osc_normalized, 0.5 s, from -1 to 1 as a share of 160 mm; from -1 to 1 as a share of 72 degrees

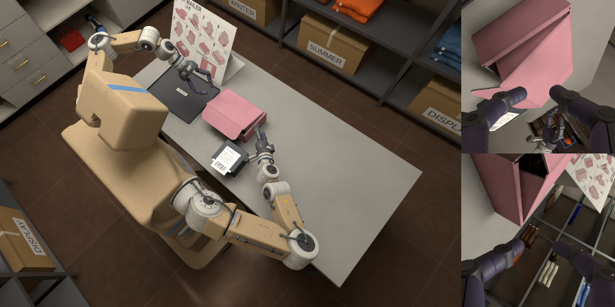R 426 -159 147, 65 68 -33, -6 48 87, 30, tips 0 -23 146, 0 23 146. L 430 155 165, 20 -68 -70, 86 -22 46, 24, tips 0 20 146, 0 -20 147. Base. Camera 15 -493 1125, 24 34 -91, 68 -73 -9

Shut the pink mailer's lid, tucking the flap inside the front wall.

[-0.023, 0.034, -0.034, -0.253, -0.140, 0.254, 0.86, 0.000, 0.053, -0.015, 0.000, -0.072, -0.020, -0.156, 0.280, -0.023, -0.122, -0.357, -0.206, 0.63, 0.000, 0.000, 0.000, 0.000, 0.000, 0.000, 0.000, 0.000, 0.000]
